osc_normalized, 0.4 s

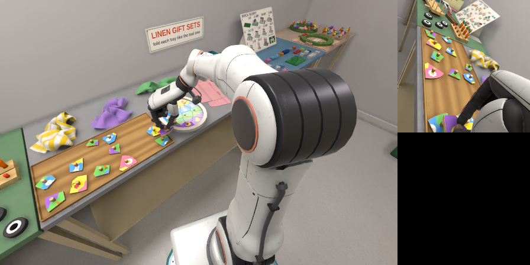R 535 111 87, 3 6 -100, 25 96 7, 0, tips 22 52 176, 23 80 178, 9 62 90, -14 59 81, -31 59 73. Base. Camera 17 132 583, 64 -21 -74, -31 -95 0

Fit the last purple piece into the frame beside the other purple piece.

[0.239, -0.581, 0.000, 0.007, -0.002, 0.096, 1.00, 0.000, 0.000, 0.000, 0.000, 0.000, 0.000, 0.000, 0.006, -0.003, -0.005, 0.009, -0.003, 0.000, 0.000, 0.000, 0.000, 0.000, 0.000]
